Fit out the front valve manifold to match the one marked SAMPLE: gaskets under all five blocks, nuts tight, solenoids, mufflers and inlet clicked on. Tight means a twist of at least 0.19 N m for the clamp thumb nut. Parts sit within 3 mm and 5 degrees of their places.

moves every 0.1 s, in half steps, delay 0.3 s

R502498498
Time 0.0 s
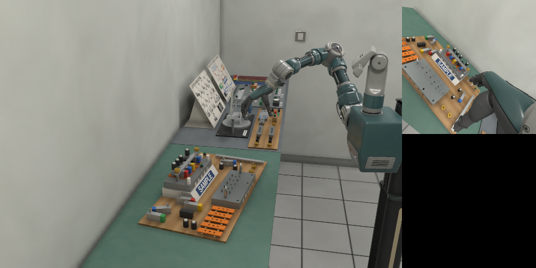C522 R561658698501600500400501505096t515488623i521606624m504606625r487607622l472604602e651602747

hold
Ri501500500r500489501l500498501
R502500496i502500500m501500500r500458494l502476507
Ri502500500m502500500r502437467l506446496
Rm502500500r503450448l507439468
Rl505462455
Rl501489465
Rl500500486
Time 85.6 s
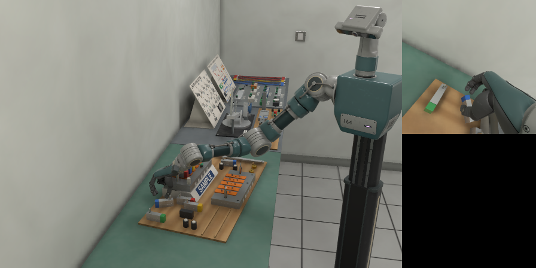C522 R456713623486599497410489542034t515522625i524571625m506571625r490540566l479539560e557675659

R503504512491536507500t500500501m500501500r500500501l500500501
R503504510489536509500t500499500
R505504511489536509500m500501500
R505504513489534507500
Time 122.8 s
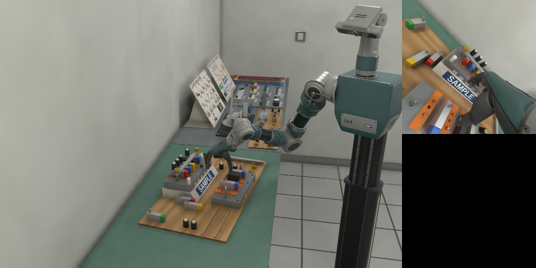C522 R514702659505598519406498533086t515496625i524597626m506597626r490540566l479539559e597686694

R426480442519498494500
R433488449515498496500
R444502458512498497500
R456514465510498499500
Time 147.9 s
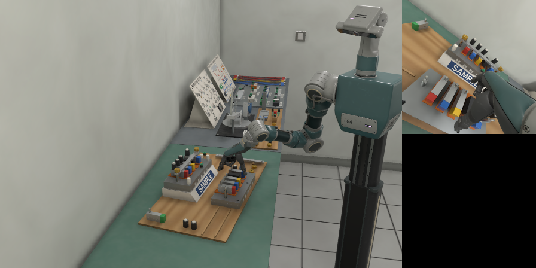C522 R530709663499600501407499536072t515488623i515606624m506545581r490540566l478539559e621688695

R502472500500498500500t500515501i500489501e485494512
R501464506500494500500t500515499i500488501
R504470517500490500500t500511493i500492499
R509486529500482500500t501512485i500491490
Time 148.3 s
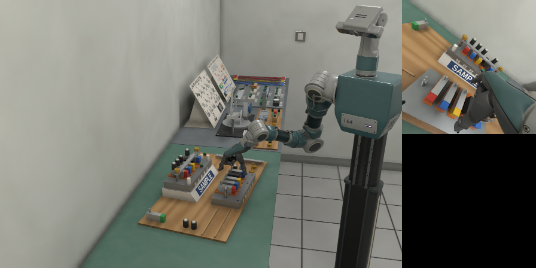C522 R530708663499600501407499536068t515490624i515603625m506543575r490540566l478539559e621688695

R514500542500474500500t501510485i500489484
R516508554500468500500t501509489i501490484
R516510560500466500500t501511495i501490491
R516512560500464500500t501508498i502490497
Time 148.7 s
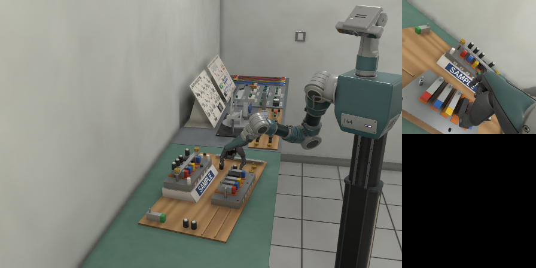C522 R531703666499600501404499528041t515510617i515587624m506543575r490540566l478539559e621685701

R516512558500464500500t501504500i501494500e547438549
R516510558498464500500i501495500e543456527
R516510560498464500500i500497500e535478508
R514512560500464500500e528490499
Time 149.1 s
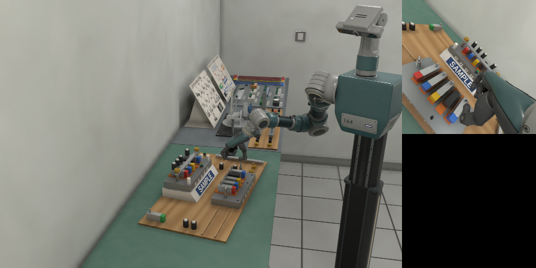C522 R534705679500600501400500502021t517522606i517573608m506543575r490540566l478539559e633673713

R514514558500464500500t500503500e518490502
R514512558500464500500t500502499i501497499m500500499r500500499e507488507
R514512558502464500500i500499500r499500500e500500502
R514512556502464500500t500502499i500498499r500500499e491512493
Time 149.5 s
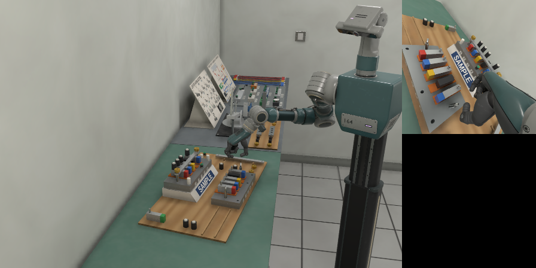C522 R537707692500600500403500475017t517523607i517568608m506543575r490540566l478539559e641667716

R514512556500462500500t500501500i500501500r500500501e484512496
R514512556500462500500e476510501
R514512556500462500500e471502509
R514512556500464498500e470490519
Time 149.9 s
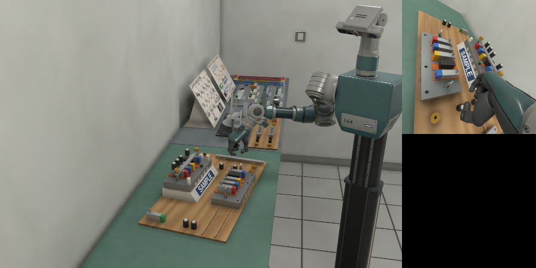C522 R540710705500600501414500450014t517526606i517566607m507543574r490540566l478539559e642666716

R516510558502464498500
R516510558502464498500r500500499
R514512556502462500500e456494515
R513518552500466500500e453504507
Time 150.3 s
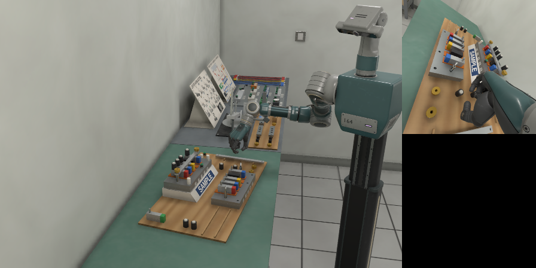C522 R543712718499600500431499428014t517526606i518567607m507543574r490540567l478539559e637667717

R511524543500472498500e457498509
R510534533502478498500
R508544523502484498500
R505546511502490498500
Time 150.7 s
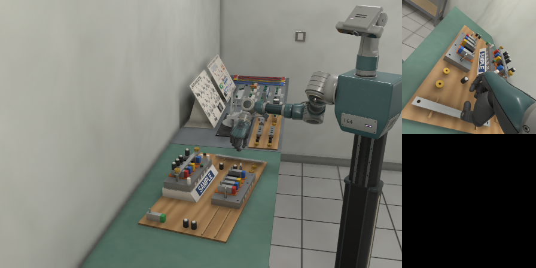C522 R546716731499600500453499412014t517526606i518567607m506543574r490540566l478539559e629665721

R502542502
R502530498
hold
R500502496
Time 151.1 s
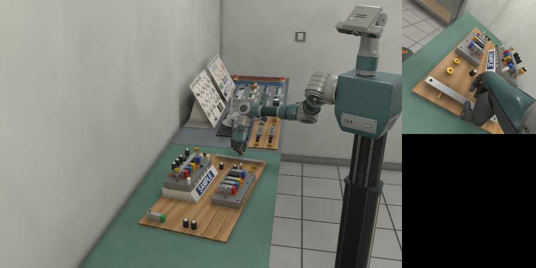C522 R548723737500600500464500407014t517526606i518567607m506543574r490540566l478539559e623665722

hold
hold
hold
hold
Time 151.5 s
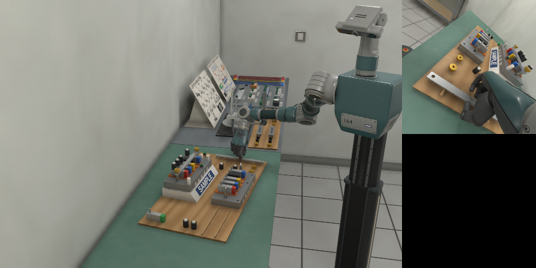C522 R548729737500600500465500406014t517526606i518567607m507543574r490540566l478539559e622666721

R498496496
hold
R500498496
hold
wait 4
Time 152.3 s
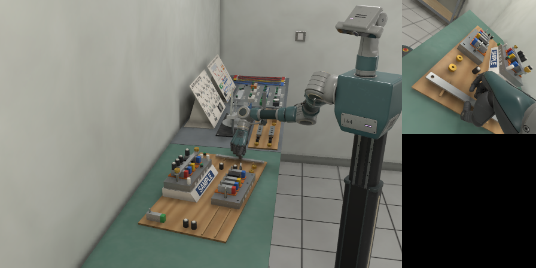C522 R548728737500600500465501406014t517526606i518567607m507543574r490540566l478539559e622666721

R500510500500498502500
R500518502498496502500
R500520500
R500516498
R500508496
hold
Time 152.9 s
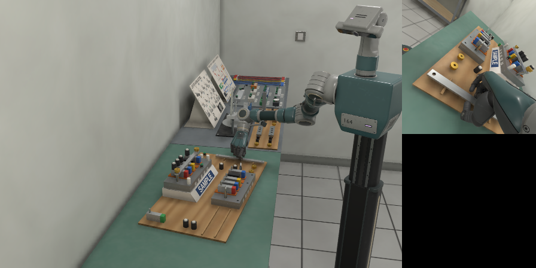C522 R547731737499600499466499406014t517526606i518567607m507543574r490540566l478539559e621666721

hold
Rt500502500i500498500
Rt500505500i500496500
Ri500496500
Ri500496500
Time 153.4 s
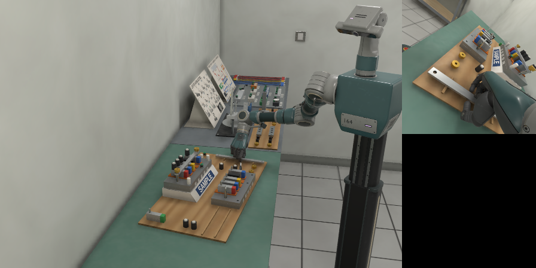C522 R547733737500600499466499406014t517526606i518567607m506543574r490540566l478539559e620667720

Rt500502500i500496500
Ri500501500
Rt500499499i500499499
R500500498t501502498i501495498m500501498r500500498l501500499
Rt501506497i502492497m500500497r500500497l501500497
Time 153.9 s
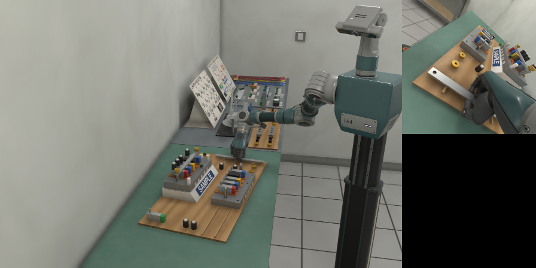C522 R547733737499600499466499406006t517531606i518562608m507543574r490540566l478539559e620667720

Rt501507497i502492496m500500497r500500497
R500494498t500509497i501491497m500500497r500500497l501500497
R500474498t500509497m500500497r500500497
R500450496i501491496m500500497r500500497l500500498
R501432494t501509496m500500497r500500497l500500498
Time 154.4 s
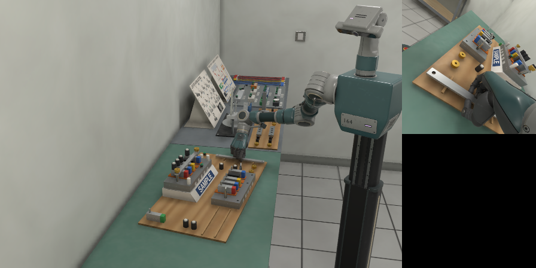C522 R547733737499600499466499406006t518532605i519561607m507543571r490540563l479539557e620667720

R499424492500502500500
R497428488500506500500i502491495m500500497r500501497l500501498
R496436481500510500500
R495446473500514500500
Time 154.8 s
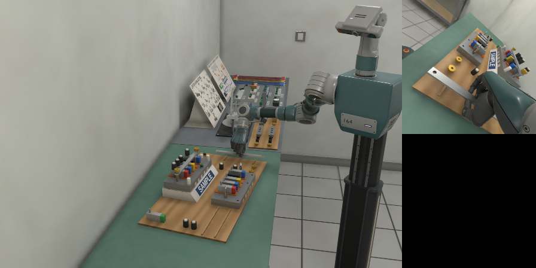C522 R547724737499600500466499406005t518532606i518561608m507543567r490540560l479539554e623664722

R494456467500518500500m500501498r500501499l500501499
R492468461500522500500
R491478455498524500500e513528477
R490488447498528500500r499501499l500501499e510546463
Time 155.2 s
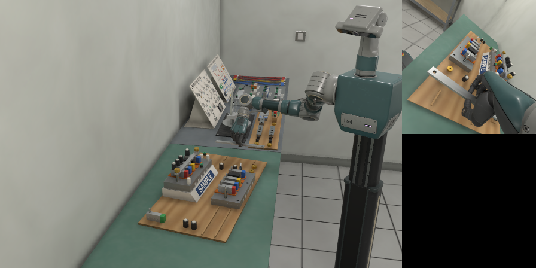C522 R547710734499600500460500408005t518532606i518561608m507543564r490541557l479540552e627662723

R487494438500534500500
R487498434500536500500
R487498432500536502500
R487498432500538502500
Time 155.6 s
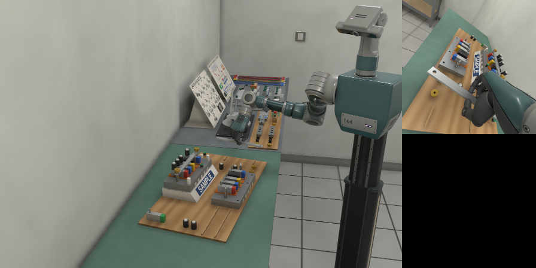C522 R545705725500600499444499417006t518532606i518561608m507544563r490542556l478542551e631667719

R485500432500538500500e517520474
R485500432500538500500
R487498430500538500500
R487498430500538500500
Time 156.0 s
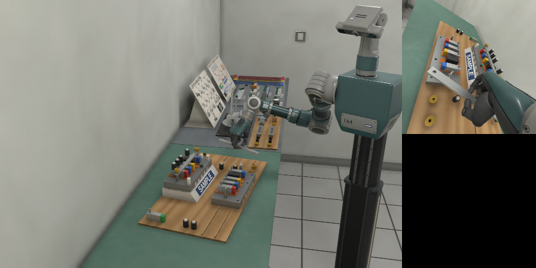C522 R542705713499600500425499433006t518532606i518561608m507544563r490542556l478542551e637674711

R487498430500536500500
R485498430500536500500
R485500430500538500500
R485498432500538500500
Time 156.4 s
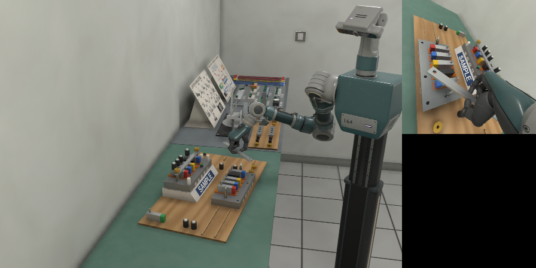C522 R539705697500600500408500461006t518532606i518561608m507544563r490542556l478542551e639679703

R487498432500538500500
R487498432500538500500e473528451
R489498432502536500500e470516477
R489498434502536500500e462510494
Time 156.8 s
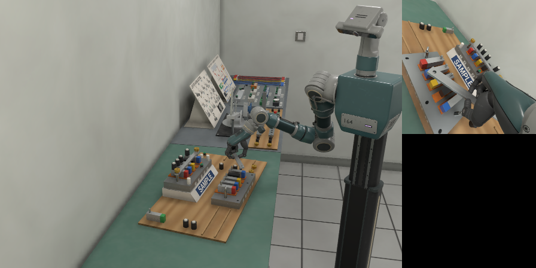C522 R536705682500600499401500488006t518532606i518561608m507544563r490542556l478542551e636688692

R489500438500534500500e456508497
R489502449500528500500e458504499
R492506461500522500500e466502502
R499514476500514500500e479500508
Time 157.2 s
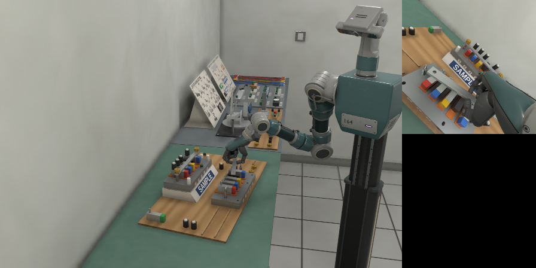C522 R534705670500600500401500513006t518532606i518561608m507544563r490542556l478542551e630692685

R502518486500506500500e493498509
R503514494e499496506
R502504498500500500500e500498504
Re498500502
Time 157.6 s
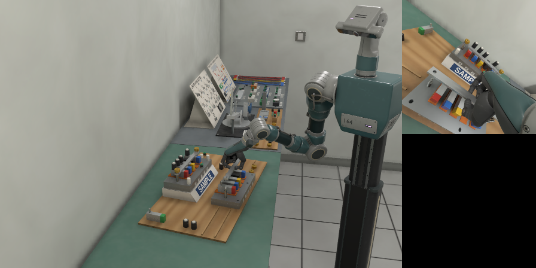C522 R531707659499600500406500533006t518532606i518561608m507544563r490542556l478542551e623693685

hold
hold
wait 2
R504500500
hold
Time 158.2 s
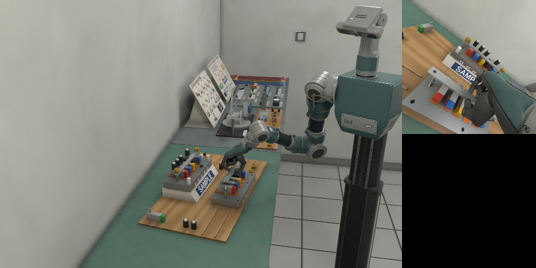C522 R531708659500600500406500534006t518532606i518561608m507544563r490542556l478542551e623693686

R502500500500502500500
Ri501490494m500501500r500501500
hold
hold
Re494492517
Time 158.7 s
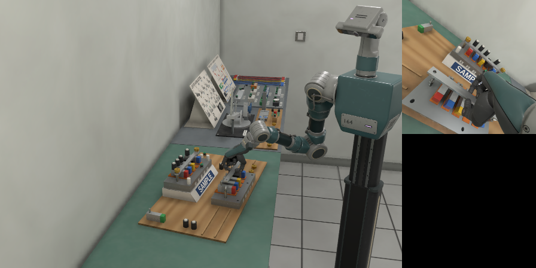C522 R531709659500600500406500535006t518532606i518561608m507544563r490542556l478542551e623693686

hold
hold
hold
R502504500502498500500e494492517
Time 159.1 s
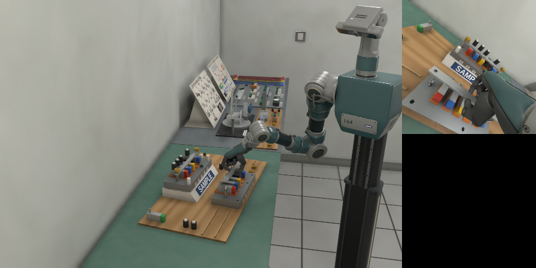C522 R531709659500600499406500535006t518532606i518561608m507545563r490543556l478542551e623692687

R500510502504496498500e493488527
R500514504504496498500e491486529
R500512502504496500500e493488525
R502506500e496492516
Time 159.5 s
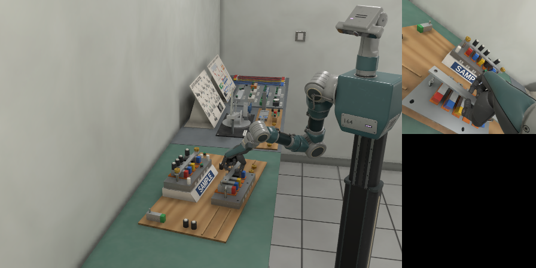C522 R531709659500600500406500535006t518532606i518561608m507545563r490543556l478542551e623691689

R502502500502500500500
hold
hold
hold
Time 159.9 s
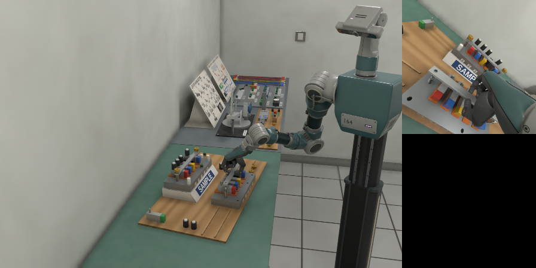C522 R531712660500600503405499532006t518532606i518561608m507545563r490543556l478542551e622689694

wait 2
R500500498498500500500
R500504496498498498500
R502506496
R502508498
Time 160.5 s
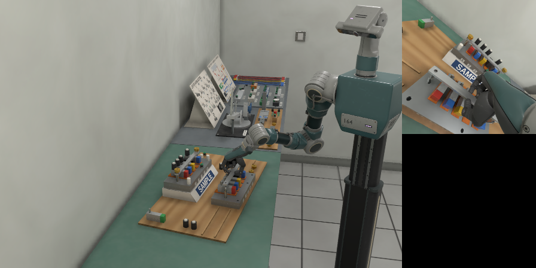C522 R531712660500600503405499532006t518532606i518561608m507545563r490543556l478542551e621689694

R502508500
R502508500
R502510498
R502510498
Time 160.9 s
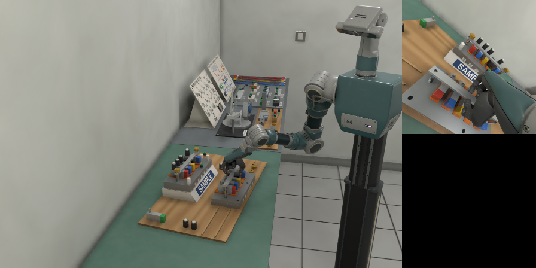C522 R531713660501600502405500531006t518532606i518561608m507545563r490543556l478542551e622689694

R500510498t499508496i502490494
R500512498
R502512498
R502512498
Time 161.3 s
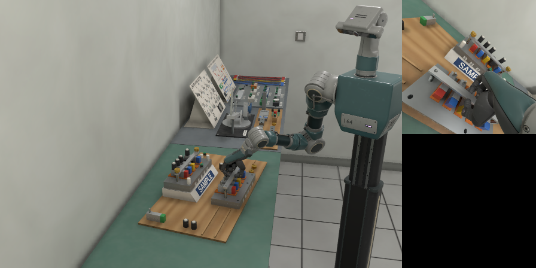C522 R531716660501600502405500531006t518532606i518561608m507545563r490543556l478542551e623689694

R502512498
R502512498
hold
hold
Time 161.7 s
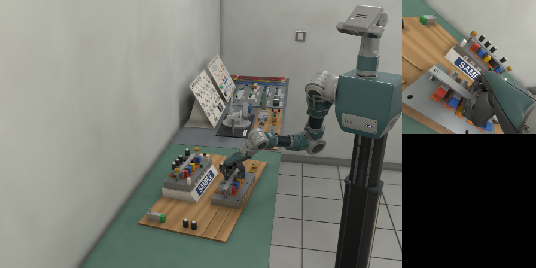C522 R531717660501600502405500532005t517533605i518561607m507545563r490543556l478542551e623689693

R502500498
hold
hold
hold
hold
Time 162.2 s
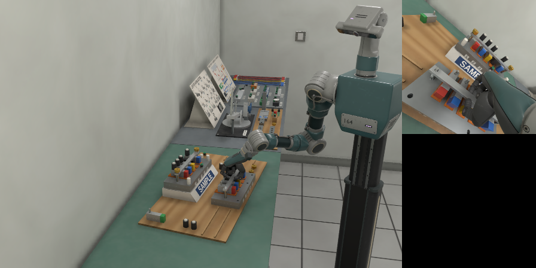C522 R531719660501600502405500532005t517533606i518561608m507545563r490543556l478542551e624689693

hold
Rt500504499i501495498
Rt500500499i500499500
Rt500499500i500501500
Rt500498500i500502500
Rt500497500i500502499
Rt500497500i500502499
Ri500502500
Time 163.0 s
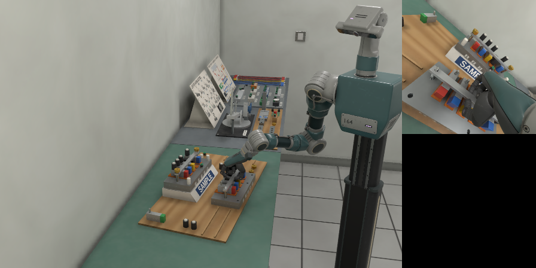C522 R531719660501600502405500532007t517532606i518562608m507545563r490543556l478542551e624689693

hold
R502490500
R502468500
R504454502498498500500i500501500m500499504r500498502l500499501
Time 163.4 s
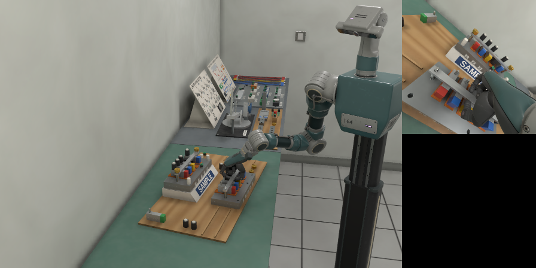C522 R531719660501600502405500531011t517529606i518564607m507545563r490543556l478542551e624689693

R507454511498494500500m500499506r500497504l501498505
R514464524500490500500t499495501i499505500m500500506r500498506l500498503
R522478535500484500500m500500506l501498505
R531490548498476500500m500499505l501499504
